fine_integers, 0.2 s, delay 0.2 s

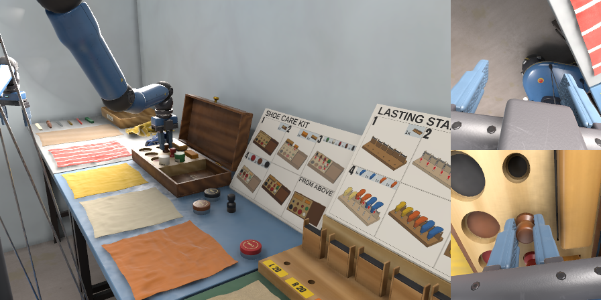R 611 -258 73, -1 0 -100, 71 -70 0, 23. L 519 339 166, 0 0 -100, 0 -100 0, 94. Base. Camera -808 -805 548, 93 20 -31, 21 -98 0
61070,-25842,7285,28993,12083,-107,2254,51892,33905,16629,-31416,-1,16,9400,0,0,0

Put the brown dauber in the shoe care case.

61050,-25836,7251,28988,12080,-85,3354,51863,33911,16664,-31414,-6,4,9400,-22,-2,-1
